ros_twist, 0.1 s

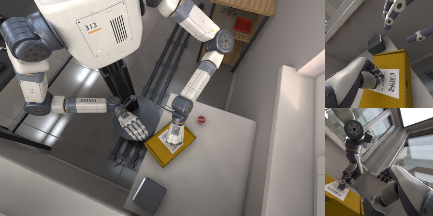R 395 -71 170, 90 9 -43, 42 11 90, 55, tips 15 12 125, 21 82 125, 4 82 126, -12 83 122, -27 85 109. L 475 31 95, 2 -3 -100, -65 76 -3, 0, tips 15 -43 124, 22 -52 126, 4 -50 125, -13 -50 122, -28 -53 109. Base. Camera 609 -113 923, -33 23 -91, 57 82 0

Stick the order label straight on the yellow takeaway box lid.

right_twist: {linear: {x: -0.003, y: -0.004, z: 0.001}, angular: {x: 0.00, y: 0.00, z: 0.00}}
right_gripper: {position: 0.055}
right_thumb: {thumb_x: 0.000, thumb_y: 0.000, thumb_z: 0.000}
right_index: {index_x: 0.000, index_y: 0.000, index_z: 0.000}
right_middle: {middle_x: 0.000, middle_y: 0.000, middle_z: 0.000}
right_ring: {ring_x: 0.000, ring_y: 0.000, ring_z: 0.000}
right_little: {little_x: 0.000, little_y: 0.000, little_z: 0.000}
left_twist: {linear: {x: -0.004, y: -0.001, z: -0.005}, angular: {x: 0.00, y: 0.00, z: 0.00}}
left_gripper: {position: 0.000}
left_thumb: {thumb_x: -0.002, thumb_y: 0.016, thumb_z: 0.012}
left_index: {index_x: -0.001, index_y: -0.014, index_z: 0.006}
left_middle: {middle_x: 0.000, middle_y: 0.000, middle_z: 0.000}
left_ring: {ring_x: 0.000, ring_y: 0.000, ring_z: 0.000}
left_little: {little_x: 0.000, little_y: 0.000, little_z: 0.000}
cmd_vel: {linear: {x: 0.000, y: 0.000}, angular: {z: 0.00}}
